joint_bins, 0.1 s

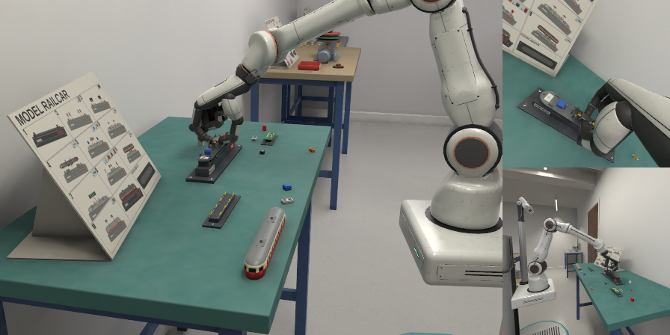R joints 22 13 103 7 32 -32, 665 -189 52, 0 -1 -100, 99 -16 0, 2, tips 25 49 154, 26 81 156, 9 64 89, -14 61 79, -31 59 72. Torso joints 397. Base. Camera 486 1193 485, 6 -94 -34, -100 -6 0

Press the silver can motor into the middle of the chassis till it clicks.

128 128 128 128 128 128 0 128 128 128 128 128 128 128 128 128 128 128 128 128 128 128 128 128 128 128
